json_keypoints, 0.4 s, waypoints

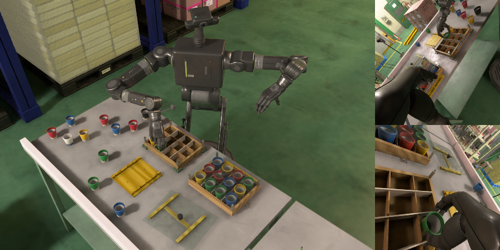R 489 -132 914, 1 1 -100, 95 31 1, 44, tips 15 16 124, 24 74 125, 6 75 126, -10 42 60, -21 40 54. L 352 400 1117, 0 0 -100, -50 87 0, 96, tips 15 12 123, 21 -106 124, 4 -106 125, -13 -107 122, -28 -104 102. Base. Camera 1808 300 2265, -73 -16 -66, -18 98 -4
{"right": {"points": [487.8, -133.6, 1034.1, 458.4, -142.3, 913.8, 519.1, -122.3, 914.5], "thumb": [15.0, 15.7, 124.2], "index": [23.9, 74.5, 125.4], "middle": [6.3, 74.6, 125.5], "ring": [-10.3, 41.7, 60.0], "little": [-21.5, 40.2, 54.3]}, "left": {"points": [352.4, 399.2, 1237.5, 323.6, 450.0, 1117.7, 381.3, 349.4, 1117.3], "thumb": [15.1, 12.0, 123.1], "index": [21.1, -105.7, 124.2], "middle": [4.0, -106.2, 125.3], "ring": [-12.6, -106.9, 121.5], "little": [-28.1, -104.4, 102.2]}, "base": [0.0, 0.0, 0.000]}

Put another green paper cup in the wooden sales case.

{"right": {"points": [487.9, -133.4, 1035.3, 452.2, -144.2, 914.8, 525.6, -120.1, 915.7], "thumb": [15.0, 10.7, 124.2], "index": [23.9, 82.5, 125.5], "middle": [6.3, 83.5, 125.6], "ring": [-10.3, 41.7, 62.0], "little": [-20.6, 38.2, 57.5]}, "left": {"points": [352.4, 399.2, 1237.4, 323.7, 450.2, 1117.6, 381.5, 349.6, 1117.1]}}
